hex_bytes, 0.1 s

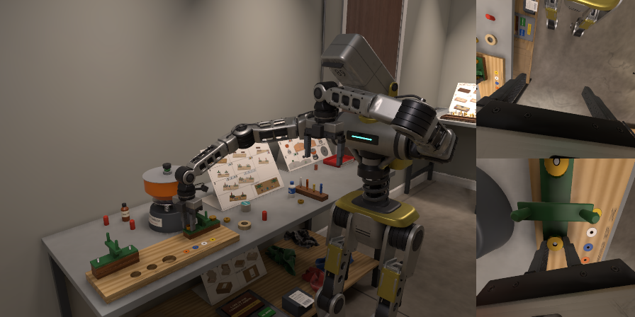R -210 697 1309, 0 100 0, 82 0 -57, 29. L 260 380 1151, 0 100 0, 68 0 -74, 110. Base. Camera 773, -1 31 95, 100 3 0

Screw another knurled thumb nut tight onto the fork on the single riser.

7FF7FF8057FF802A16FFC800800800800800800000800800800
